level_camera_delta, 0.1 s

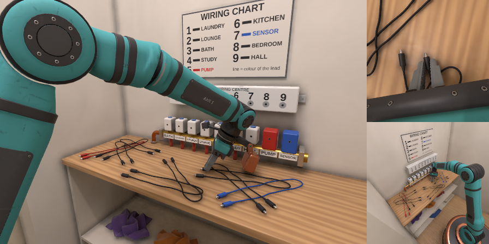R 84 347 682, -46 88 8, 17 0 98, 12. Camera 366, -1 25 97, 100 2 0

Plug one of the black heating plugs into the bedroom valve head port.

R500499499500500500488
